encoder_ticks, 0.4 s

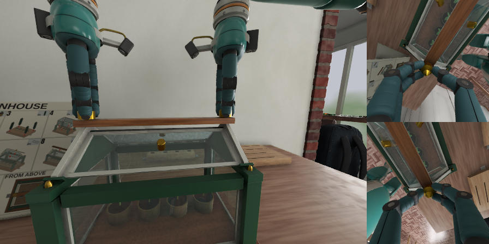R joints 113 93 -84 130 115 -89 112, 321 -272 240, 0 0 -100, 60 -80 0, 14, tips 0 -16 145, 12 16 146, -12 15 146. L joints 109 26 -68 77 -79 99 -107, 447 -55 240, 0 0 -100, -100 5 0, 14, tips 0 16 145, 12 -15 146, -12 -15 146. Torso joints 481. Base. Head -38 8. Camera 181 -57 246, 78 -61 -14, -61 -79 0
3338,3110,1089,3522,3358,1039,3325,14,0,-16,145,12,16,146,-12,15,146,3292,2344,1275,2923,1146,3176,830,14,0,16,145,12,-15,146,-12,-15,146,481,0,0,2048,1616,2139

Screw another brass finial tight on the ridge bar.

3361,3107,1054,3518,3356,1049,3747,0,0,-11,143,12,12,145,-12,12,145,3274,2339,1297,2923,1127,3190,396,0,0,11,143,12,-11,145,-12,-11,145,482,0,0,2048,1617,2139
